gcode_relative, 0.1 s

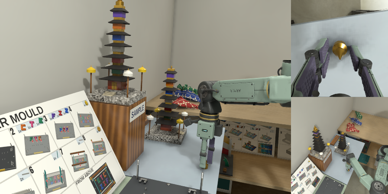R 487 176 28, -1 0 -100, 0 100 0, 37. Base. Camera 300 1048 427, 43 -88 -21, -89 -45 5

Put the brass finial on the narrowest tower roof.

G91 G1 X-0.2 Y0.4 Z-1.8 A0.0 B0.0 C0.0 S32.3
